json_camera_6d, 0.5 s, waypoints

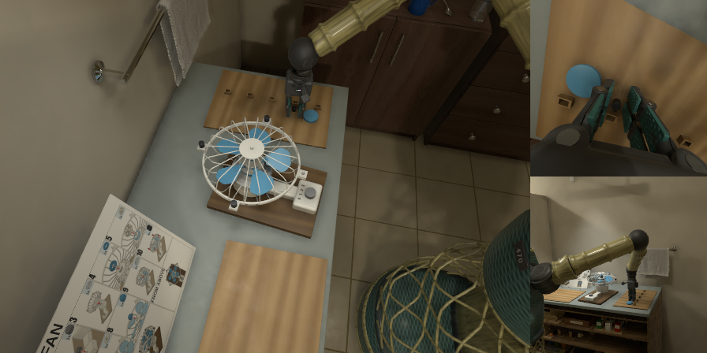R 99 -228 1187, -4 50 86, -100 -10 1, 26. Base. Camera 939, 4 -50 -86
{"arm": {"position": [0.099, -0.228, 1.187], "rotation": [-0.091, 0.860, -0.502, -0.995, -0.098, 0.013], "gripper": 0.026}, "base": [0.000, 0.000, 0.000]}

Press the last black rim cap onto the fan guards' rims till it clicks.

{"arm": {"position": [0.099, -0.227, 1.186], "rotation": [-0.090, 0.855, -0.510, -0.995, -0.099, 0.009], "gripper": 0.000}, "base": [0.000, 0.000, 0.000]}
